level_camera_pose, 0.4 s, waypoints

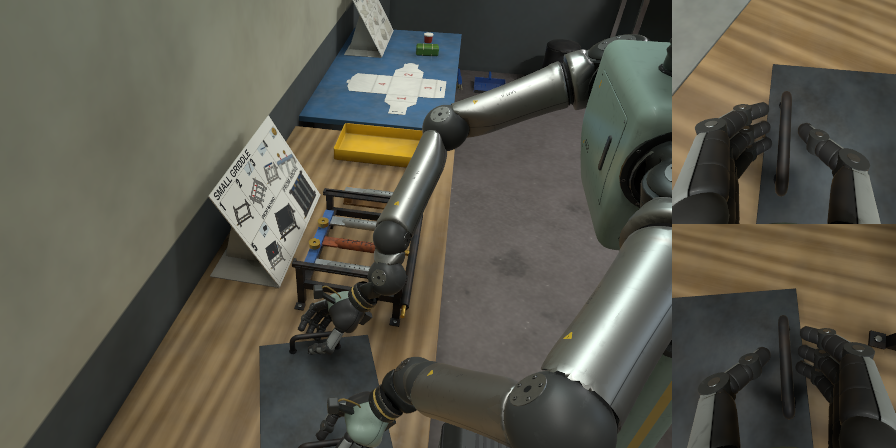R -56 893 725, -66 74 -8, -12 -1 99, 32, tips 0 -25 144, 23 27 146, 0 24 147, -23 20 146. L -26 894 479, -66 75 -8, -12 0 99, 32, tips 0 26 145, 23 -26 147, 0 -24 147, -23 -21 146. Base. Camera 933, 0 62 79, 100 1 0
R486723431434574492488499599032t500500500i500500500m500500500r500500500 L494724370434575492488500599032t500500500i500500500m500500500r500500500 B500500500

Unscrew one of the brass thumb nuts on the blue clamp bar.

R487720431434574492487499599034t500498500i500498500m500501500r500504501 L494720370434575492488500599034t500502500i500501500m500499500r500497501
